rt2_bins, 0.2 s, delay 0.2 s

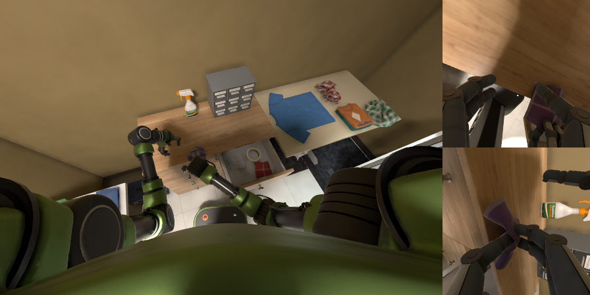R 460 113 237, 81 19 -55, 54 12 83, 0, tips 0 -9 145, 12 6 146, -12 6 145. L 495 243 263, 3 -4 -100, 59 -81 6, 60, tips 0 39 146, 12 -38 146, -12 -38 147. Base. Camera 96 -4 1014, 45 -4 -89, -8 -100 0

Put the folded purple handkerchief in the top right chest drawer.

0 128 127 128 127 130 127 255 128 128 128 128 128 128 128 128 128 128 128 128 128 128 128 134 128 128 128 128 128 128 128 128 128 128 128 128
